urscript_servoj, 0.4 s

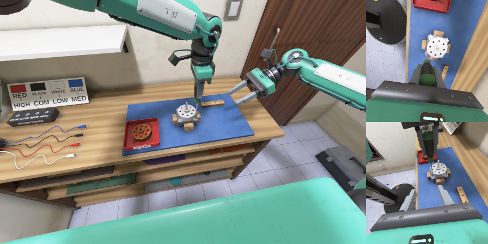R joints 78 77 -75 108 -42 68 -68, 508 -296 201, -1 82 -58, 100 0 0, 58. L joints 131 -10 -125 80 -38 65 154, 535 -148 222, 1 -1 -100, 100 -2 1, 29. Torso joints 562. Base. Head -10 50. Camera 130 -17 548, 63 -11 -77, -17 -98 0
servoj([1.3592, 1.3415, -1.3177, 1.8879, -0.7415, 1.1803, -1.1906]) # right
rq_move(120) # right
servoj([2.2835, -0.1748, -2.1761, 1.4004, -0.6589, 1.1362, 2.6841]) # left
rq_move(188) # left
set_torso([0.562])
set_base([0.000, 0.000, 0.0000])
set_head([-0.1748, 0.8711])

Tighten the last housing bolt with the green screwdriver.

servoj([2.1651, -0.1107, -2.0292, 1.3972, -0.8538, 1.2361, 1.9272]) # left
rq_move(255) # left
set_base([0.000, 0.000, 0.0004])
